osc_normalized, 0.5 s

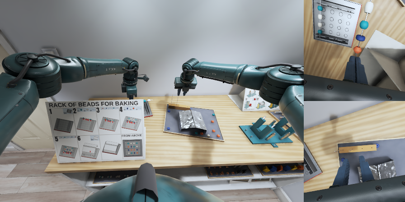R 649 -210 165, 29 -4 -96, -9 -100 1, 24. L 580 93 168, -2 9 -100, -98 -22 0, 1. Base. Camera 114 -3 574, 76 -3 -65, -4 -100 0

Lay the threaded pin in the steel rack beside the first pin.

[0.000, 0.000, 0.000, 0.000, 0.000, 0.000, 0.57, -0.027, 0.148, -0.001, 0.001, 0.000, 0.073, 1.00, 0.000, 0.000, -0.061]
